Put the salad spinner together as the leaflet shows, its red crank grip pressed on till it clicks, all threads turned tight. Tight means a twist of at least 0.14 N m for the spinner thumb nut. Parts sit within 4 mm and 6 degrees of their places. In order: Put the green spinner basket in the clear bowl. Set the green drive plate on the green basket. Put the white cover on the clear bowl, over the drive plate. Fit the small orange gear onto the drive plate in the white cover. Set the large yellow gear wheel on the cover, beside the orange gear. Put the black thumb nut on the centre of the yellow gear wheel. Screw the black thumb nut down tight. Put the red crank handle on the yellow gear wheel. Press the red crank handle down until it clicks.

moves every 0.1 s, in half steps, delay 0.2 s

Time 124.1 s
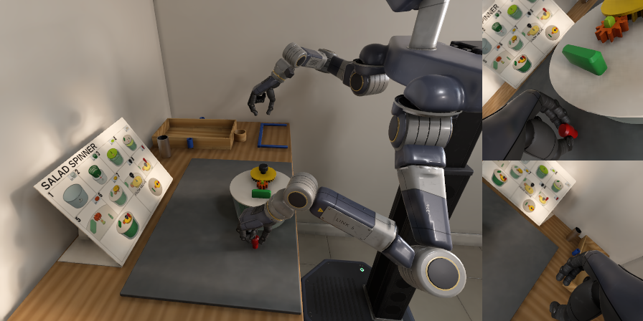C530 R517596512500600500400500503033t515523624i524571625m506571625r490540566l479539560e590562574 L507643391500600499592500461016t515469624i523437625m506438625r490460564l479461558e595619346

L502442502i499506499e470472477
L503424506r500500497l500500498e458462470
L505408514l500500498e444454471
L506398523t501488497r500499497l500500498e432446474
L507396535m500506498l500499498e421440481
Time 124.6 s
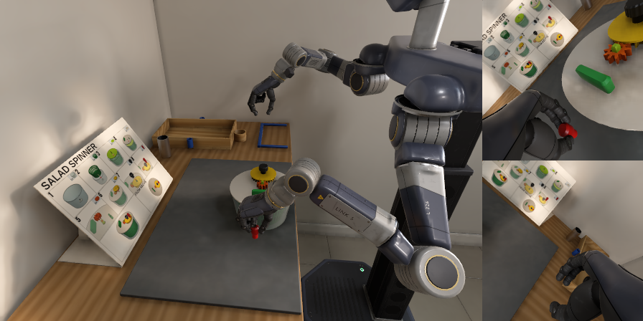C530 R517596512500600500400500503033t515523624i524571625m506571625r490540566l479539560e590562574 L507631392500600499592500461016t515468624i523437625m506438625r491460560l479460555e589614342

L508400545t501486496i499507498l500499498e417434489
L512404555t501485495i499508497m500507497r499499499e412428499
L513410563r499499499l500499499e409426513
L514420575e405426528
L515428584r500499499e409426539
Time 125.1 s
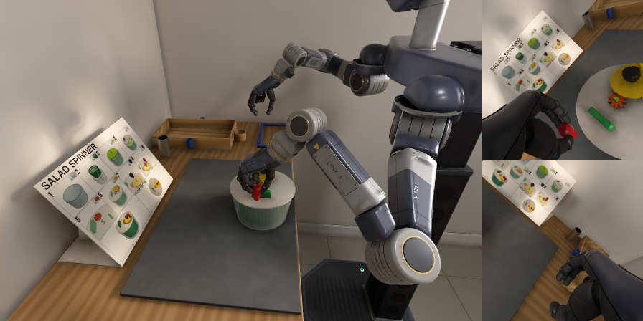C530 R517596512500600500400500503033t515523624i524571625m506571625r490540566l479539560e590562574 L508604402500600499592500461016t515468624i524437625m506438625r490459557l479459552e568596337

L519442592e414428551
L520458598e425416554
L520484602e437428559
L518508600e444460572
L515536586e459494561
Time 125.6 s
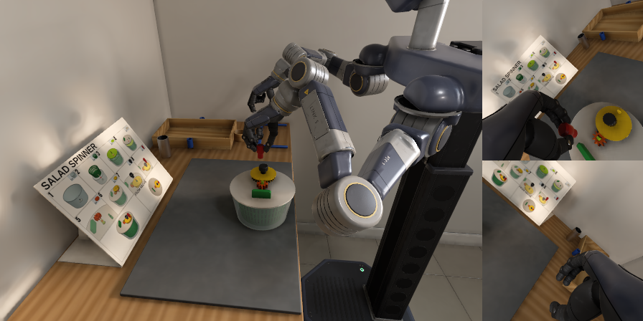C530 R517596512500600500400500503033t515523624i524571625m506571625r490540566l479539560e590562574 L512587426500600499592500461015t515468624i524437625m506438625r490458556l478458551e544575348

L513558563
L509566537
L506562519
L505552508
L504540502
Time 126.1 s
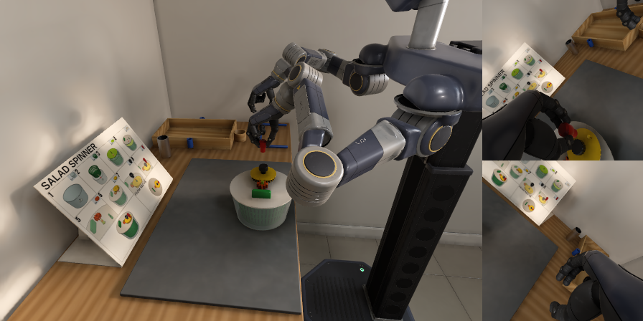C530 R517596512500600500400500503033t515523624i524571625m506571625r490540566l479539560e590562574 L515597446500600499592499461015t515468624i524437625m506438625r490458556l478458551e534573362

L502522500
hold
L502500498
hold
hold
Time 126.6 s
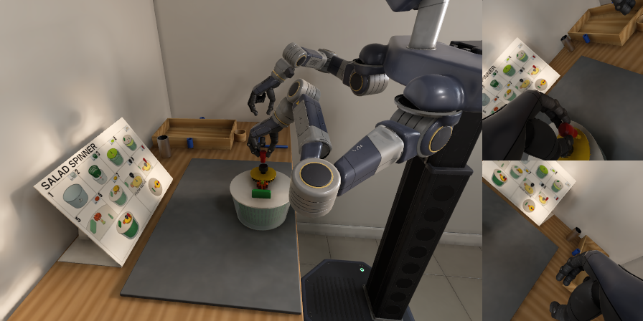C530 R518596512500600500400500503033t515523624i524571625m506571625r490540566l479539560e591562574 L515606448500600499592500461015t515468624i524437625m506438625r490458556l478458551e535578363

hold
L500498496
hold
hold
L502500498
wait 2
L506502498502500502500
L508504499
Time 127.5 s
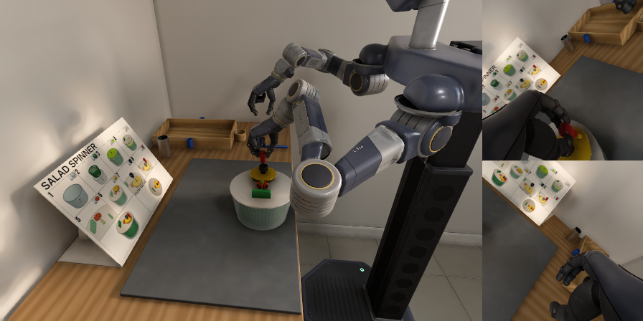C530 R518596512500600500400500503033t515523624i524571625m506571625r490540566l479539560e591562574 L515606447500600499592500461015t515468624i524437625m506438625r490458556l478458551e535579362

L508506497
L506506498502500500500
L504508498
L502512498
L502512498e502502494
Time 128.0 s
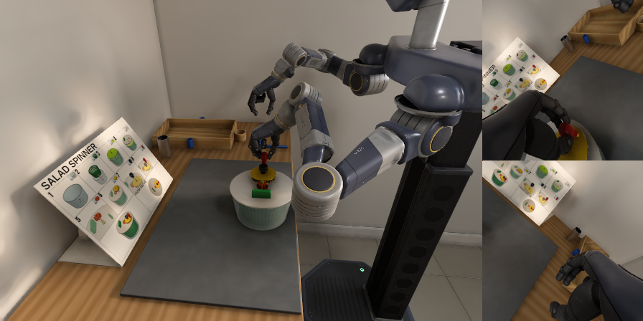C530 R518596512500600500400500503033t515523624i524571625m506571625r490540566l479539560e591562574 L516608447499600501592501461015t515468624i524437625m506438625r490458556l478458551e536580361

L502510498
L502508498
L502508498
hold
hold
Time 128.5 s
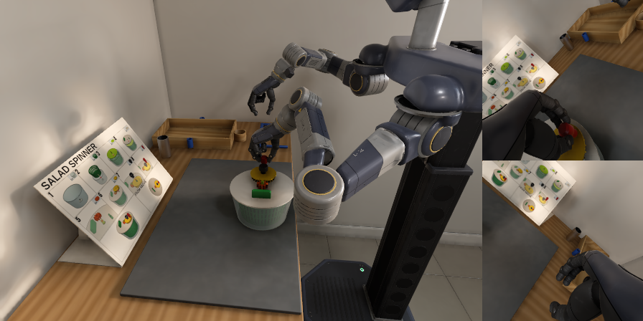C530 R518596512500600500400500503033t515523624i524571625m506571625r490540566l479539560e590562574 L516611447499600501592501461015t515468624i524437625m506438625r490458556l478458551e536581360

L502500500
hold
Lt502481493i498510497m499509496
Lt504468486i497516494m499516493
L502500498t505461480i497521492m499519491
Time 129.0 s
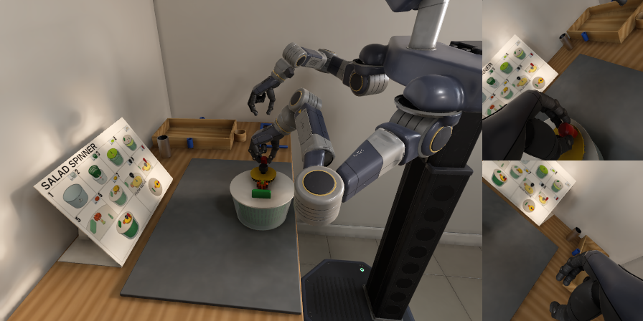C530 R518596512500600500400500503033t515523624i524571625m506571625r490540566l479539560e590562574 L516612447499600501592501461015t515468624i524437625m506438625r490458556l478458551e536582360

L502506498i497521491m499519490
L502512498t505461479i497522491m499520489r500499500
L502516496m500520490
L500518496m504515493
Li493523490m505511495
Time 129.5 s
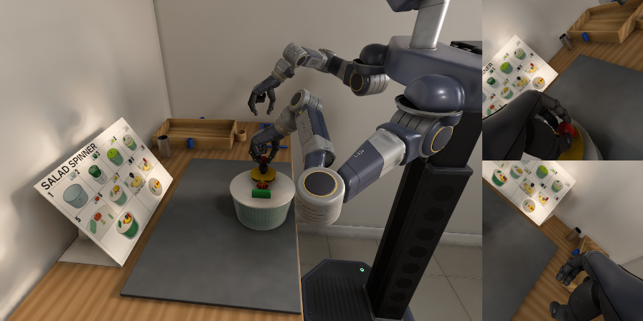C530 R518596512500600500400500503033t515523624i524571625m506571625r490540566l479539560e590562574 L516612447498600501592502461009t515465623i526437625m501444622r490457556l478458551e537582360

Li493521492m504513494
Li493525490m501514493
Lt499466481i498529488m500511494
Lt499468483i497526490
L504510500t498474489i496522493m499507497
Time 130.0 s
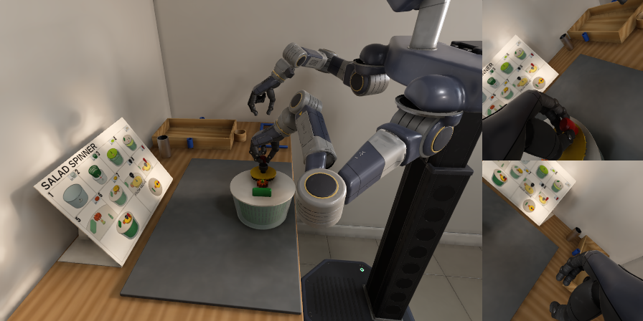C530 R518596512500600500400500503033t515523624i524571625m506571625r490540566l479539560e590562573 L516612447498600501592502461009t522462622i525432626m506445622r490457556l478458551e537583360

L504504498t497478491i494519494m499505498
L502500498t497482493i495517495m499504499
L502498498t498483494i496516496m500503499
L504496500t498485495i497515496m501502499
L504496500t499486495m501501499
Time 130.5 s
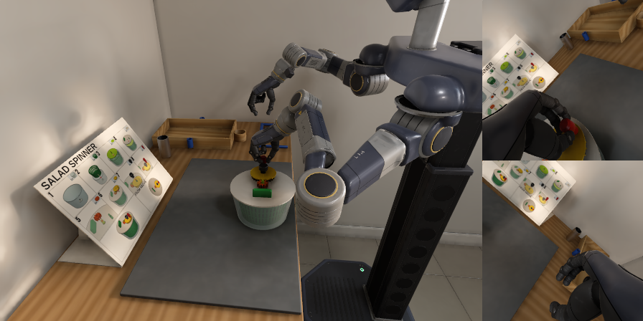C530 R517596512500600500400500503033t515523624i524571625m506571625r490540566l479539560e590562574 L516612447499600501592501461010t520464623i525432626m505445622r490457556l478458551e537583360

Lt499487495i497514496
hold
hold
Lt499494498i499507498m501500500
Lt499500500i501500500m500499500
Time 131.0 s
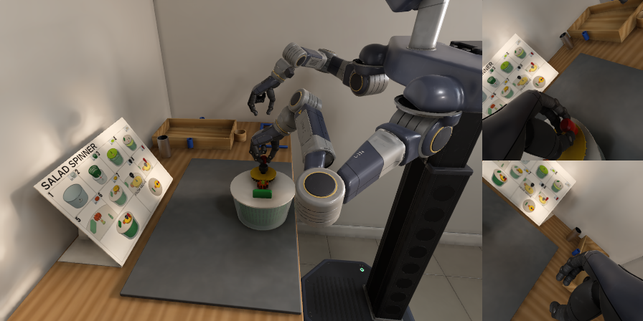C530 R517596512500600500400500503033t515523624i524571625m506571625r490540566l479539560e590562574 L516612446499600500592501461010t521464623i525432627m505445622r490457556l478458551e537582360

Lt500501500i500499500m500498500
L502494500t500502500i500497500m500496501
L502480500t500503500i499496500m500495501
L502464496502500500500t499509500i499494499m500489501r500501502l500501501
L500456480512496497500t497516501i499491499m500482502r500500504l500500503e512490475
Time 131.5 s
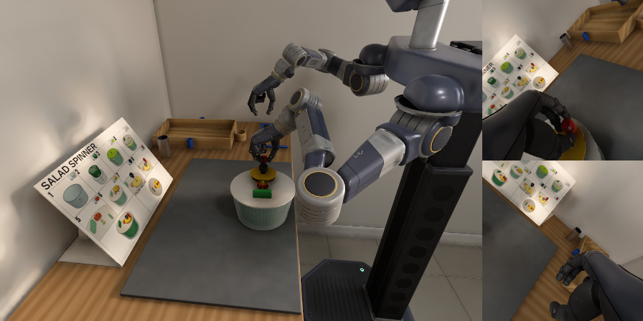C530 R518596512500600500400500503033t515523624i524571625m506571625r490540566l479539560e590562574 L516611447499600501592501461016t520466623i525429627m506442622r490457556l478458551e537582360

L497454464521492494500t496514501i499495499r500501504l500501503
L496460455523490494500t496509501m501490502l501503504
L497470458521490494500t497504500r500503504l501502505
L498484474512494497500r500502504
L501494492r500501505
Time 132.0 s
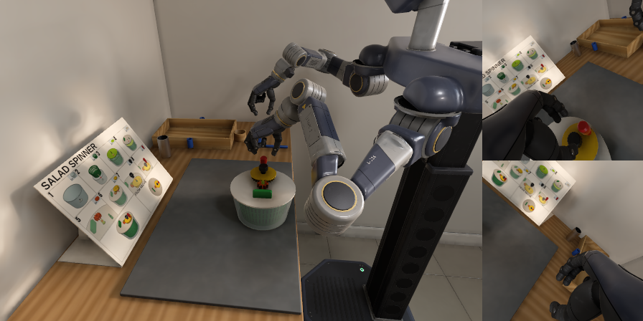C530 R518596512500600500400500503033t515523624i524571625m506571625r490540566l479539560e590562574 L515600440502599515594503467045t516483624i524422626m506423625r490458561l479461555e542582353

Lr500500502l500500502
L502500502500500500500i500501500r500500502l500500501
hold
Lt500504501i499496501m499504498
Lt500512501i497487501m499518488
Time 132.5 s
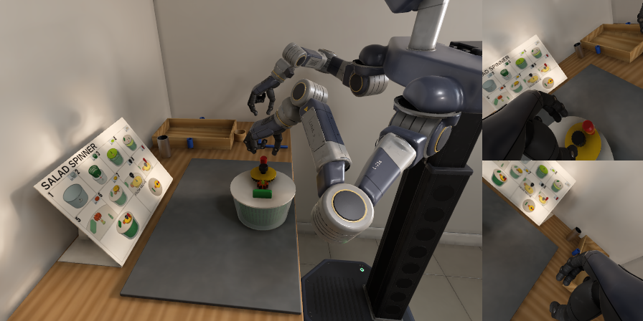C530 R517596512500600500400500503033t515523624i524571625m506571625r490540566l479539560e590562573 L515598439503598519595504468046t515484624i524422626m506423625r490460566l479461559e545584350

Lt500521501i495478500m499531469
Lt500523498i494478497m500526460
Lt500517498i494486497m501514463
Lm501503480
Lm501501492
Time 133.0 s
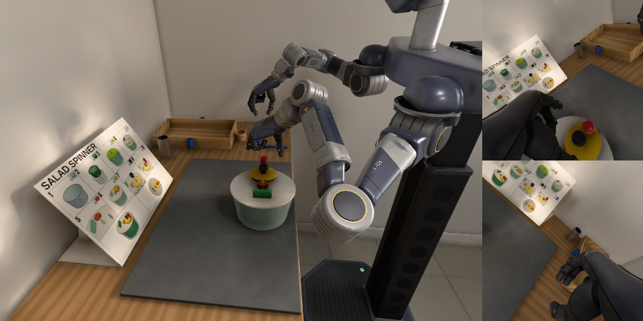C530 R518596512500600500400500503033t515523624i524571625m506571625r490540566l479539560e590562573 L515599438503598519595504468065t515506624i518398625m505455588r490460566l479461560e545584350

Lm500500498
R502498496t500499500i500501500 L502498494502500498500t500493501i500504501
R501490482496500500500 L500498478510496495500t500485501i500512501m500500499
R501482464492500501500 L495502459521490492500i500512501
R499484442490502501500e461486487 L494512445527488490500t500499501i500501500e582564457
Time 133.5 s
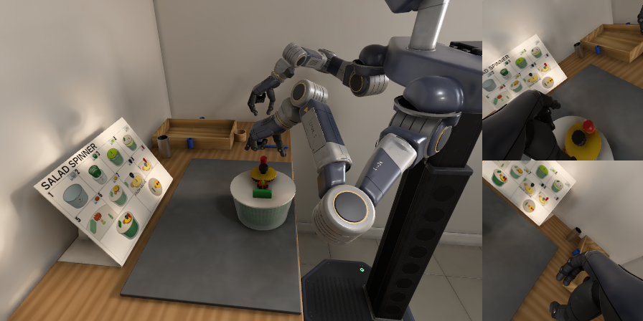C530 R518596511500600499400500503034t515522624i524571625m506571625r490540566l479539560e590562573 L515598438503598520595503469066t515509623i515399625m506456575r490460566l479461560e545585349

R498492424486504501500e447486480 L495522437531488490500t500496502i500503501m500500498r500499498l500500499e601576462
R497500411484504501500e438496475 L495530437533488491500t500502500i500503500m500501500r499500500l501500500e610584477
R498506405482504501500e432506470 L495534441533486491500t500497498i500502499m500500501
R496508405480504502500e431504460 L494536445531486490500t500503498i500500499m500500501r500500501l500500501
R496512405480502502500 L496538450531488492500t500499499i500500499
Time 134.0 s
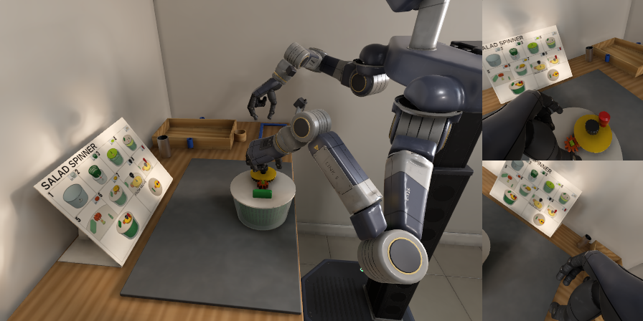C530 R517594492499599487400500505035t514522624i524572625m506571625r490540566l479539560e579560569 L514603424508588547598502480051t515498626i515409626m506457574r490460566l479461559e568602341

R498514405482502503500 L497538458527490494500t500495501i500507501m500500499r500500499l500500499
R498516407482504503500 L498532470520492496500t500498500i500501500m499500500r500500499l501500500
R497518415482504503500e446514451 L501520484512494499500m500500501r499500500
R498518424484502501500 L502506496504498500500m500500501r500500501
R499516436486502501500
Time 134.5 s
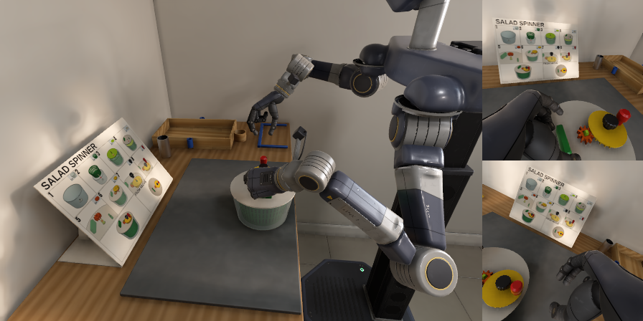C530 R516597466497595470400500508035t514522624i524572625m506571625r490540566l479539560e561563557 L512612413507573568600500490047t515496625i515411626m506456574r490460566l479461559e592621348

R498518446488502501500
R499520458490502503500
R502520470492502503500
R503512484e495506494
hold
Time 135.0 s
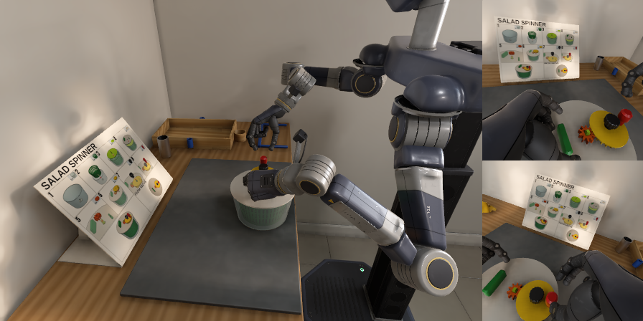C530 R515603449496591458401500510035t514522624i524572625m506571625r490540566l479539560e551570545 L512613413506573568600500491049t515497624i515410625m506456575r490460566l479461560e594622349

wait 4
L502500502
hold
hold
hold
R504510500 L502506500
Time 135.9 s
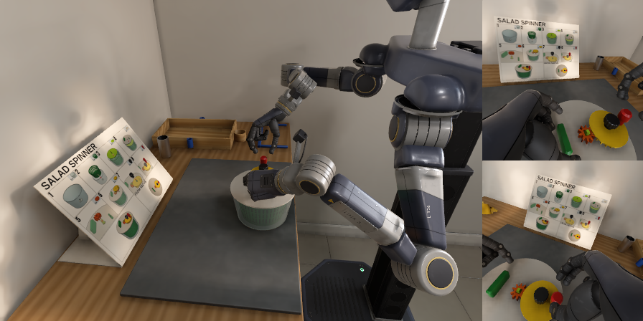C530 R515604448495591458401500511035t514522624i524572625m506571625r490540566l479539560e550569545 L512613413506573568600500491049t515497624i515410625m506456575r490460566l479461560e594622350

R508520501 L502516500498498500500
R508526501 L502522500
R504524502 L504524502500500500500
R502522502 L504522502
R502518502 L502518500
R502510500 L502510500
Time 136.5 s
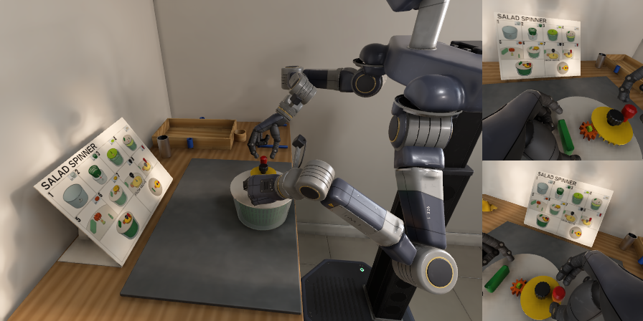C530 R516609448495591458401500510035t514522624i524572625m506571625r490540566l479539560e551572545 L512617413506573568600500491049t515497624i515410625m506456575r490460566l479461560e596624352

R502504500
hold
hold
Rt501504500i500496500m500496500 Lt500495500i500504500
Rt501505500i500495500m500495500 Lt500494500i500505500
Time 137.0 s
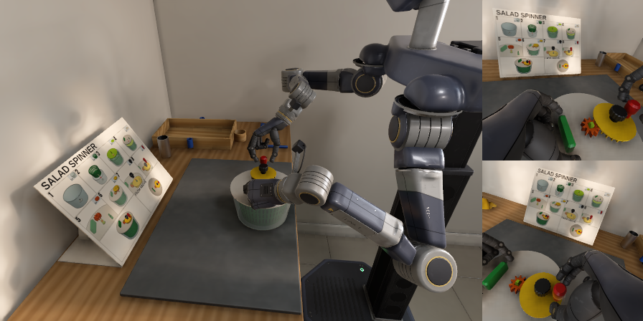C530 R516612448495591458401500511035t514522624i524572625m506571625r490540566l479539560e551574545 L512620413506573568600500491049t515497624i515410625m506456575r490460566l479461560e598626354

Rm500495500 Lt500494500i500505500
Rt500504500i500495500m500495500 Lt500495500i500505500
Rt500503500i500495500m500495500 Lt500495500i500505500
Rt500503500i500495500m500495500 Lt500495500i500505500
Rt500504500i500495500m500494500 Li500505500
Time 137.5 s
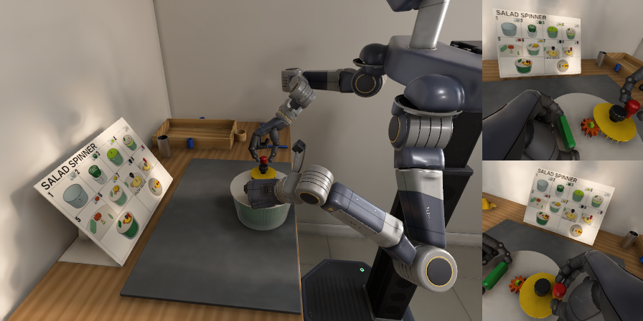C530 R516612449495591458401500511023t515528624i524565625m506565626r490540566l479539560e551574545 L513620413506573568600500491039t515490624i515416625m506456575r490460566l479461560e598626354

Rt500499500i500495500m500499500 Lt500501500i500501500
Rt500503499i499498499m500498498 Lt500495500i500506500m500500499r500500499l500500499
Rt501511497i499497498m500496497r500501498l500500498 Lt501488499i501512499m500500497r500500497l500500497
Rt501517495i499495498m500493497r500500497 Lt501482498i501517498
Rt501513497i499496499m500495499l501500497 Lm500500497r500500497l501500497
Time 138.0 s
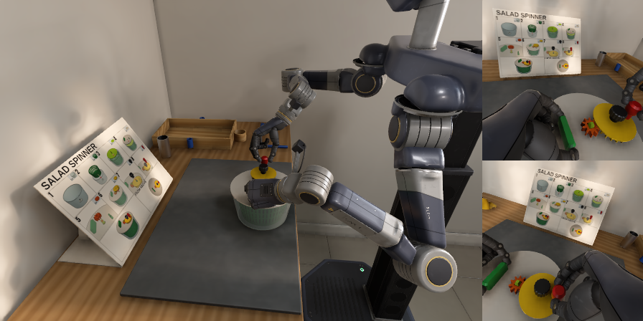C530 R516612449495591458401500511019t515528624i524561625m506561625r490540566l479539560e551574545 L512620413506573568600500491035t515488624i515420626m506456574r490460566l479461559e598626354

Rt500511497i499495498m500495498r500500497 Lt501481497i502518497m500500497r500500497l501499497
Ri499494498m500494497r500500497l501500498 Lm500500497r500500497
Rr500500497l500500498 Lm500500497r500500497l500500498
Li501519497m500500497r500500497l500500498
Rt501512497r500500497l500500498
